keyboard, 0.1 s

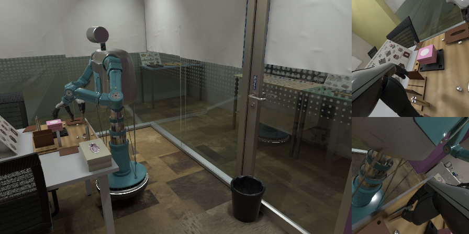R -778 641 1958, 0 100 0, 75 0 -66, 4, tips 15 33 124, 15 61 126, 7 44 66. L -758 564 1586, 0 100 0, 96 0 -27, 96, tips 16 19 119, 21 -113 120, 4 -113 122. Base. Camera 1517, -1 34 94, 100 2 0

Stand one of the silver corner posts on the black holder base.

R> a9 r8 s7 k1 e1 x4
